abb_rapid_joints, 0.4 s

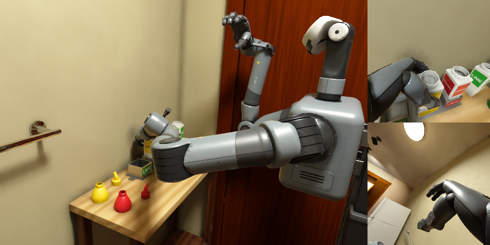R joints 55 13 18 133 92 -72 16, 367 -40 573, -4 95 -32, 12 32 94, 68, tips 17 4 124, 27 89 125, 6 89 125, -16 89 121. L joints 64 52 -70 98 46 -35 97, 689 6 120, 7 -67 -74, -100 -10 0, 68, tips 17 -4 124, 27 -89 125, 6 -89 125, -16 -89 121. Torso joints 614. Base. Camera 17 837 521, 51 -82 -28, -84 -54 4
T_ROB_R: MoveAbsJ [54.8,13.3,18.4,133.1,92.5,-71.5,16.3], vmax, fine, tool0;
T_ROB_R: g_MoveTo 68.4;
T_ROB_R: Set_thumb [16.7,4.3,123.6];
T_ROB_R: Set_index [27.4,88.9,124.7];
T_ROB_R: Set_middle [5.6,89.3,124.8];
T_ROB_R: Set_ring [-16.3,88.7,121.2];
T_ROB_L: MoveAbsJ [64.0,51.8,-70.1,97.7,46.5,-34.7,96.8], vmax, fine, tool0;
T_ROB_L: g_MoveTo 68.2;
T_ROB_L: Set_thumb [16.6,-4.3,123.6];
T_ROB_L: Set_index [27.4,-88.7,124.6];
T_ROB_L: Set_middle [5.6,-89.3,124.7];
T_ROB_L: Set_ring [-16.3,-88.7,121.1];
Set_torso [613.5];
Set_base [0.0,0.0,0.0];

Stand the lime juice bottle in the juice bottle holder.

T_ROB_R: MoveAbsJ [54.6,13.3,18.5,133.2,92.6,-71.6,16.2], vmax, fine, tool0;
T_ROB_R: g_MoveTo 68.9;
T_ROB_R: Set_thumb [16.9,3.8,123.6];
T_ROB_R: Set_index [27.8,88.3,124.7];
T_ROB_R: Set_middle [5.6,89.0,124.8];
T_ROB_R: Set_ring [-16.8,88.8,121.2];
T_ROB_L: MoveAbsJ [68.4,56.7,-69.7,101.4,53.0,-36.8,95.6], vmax, fine, tool0;
T_ROB_L: g_MoveTo 68.6;
T_ROB_L: Set_thumb [16.7,-4.0,123.6];
T_ROB_L: Set_index [27.9,-88.1,124.6];
T_ROB_L: Set_middle [5.6,-89.1,124.8];
T_ROB_L: Set_ring [-16.8,-88.8,121.1];
